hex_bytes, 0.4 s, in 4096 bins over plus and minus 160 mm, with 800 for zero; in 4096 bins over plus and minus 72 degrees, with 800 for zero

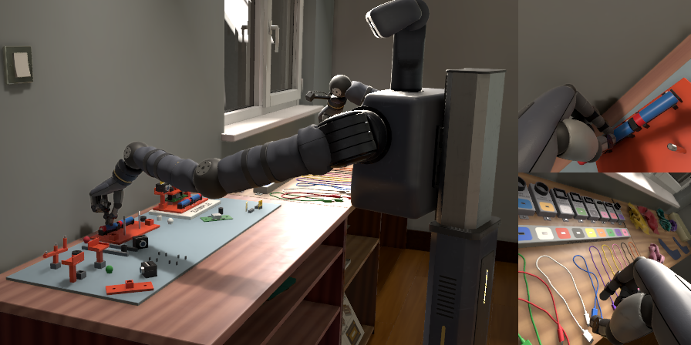R 243 340 2162, 8 100 4, -27 -1 96, 13, tips 15 27 124, 15 66 126, 7 44 74, -10 40 66, -22 39 60. L -412 501 1675, -4 100 -8, 89 0 -46, 0, tips 15 -40 124, 17 -52 126, 6 -44 70, -10 -40 62, -21 -39 56. Base. Camera 551, 0 21 98, 100 -2 0

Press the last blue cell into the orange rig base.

800800800800800800DFF80080080080080080080080080080080080080080080080C8008BE7FD809801FED8227097938368F67888007FF7F08027ED7F88017F37F9800800800
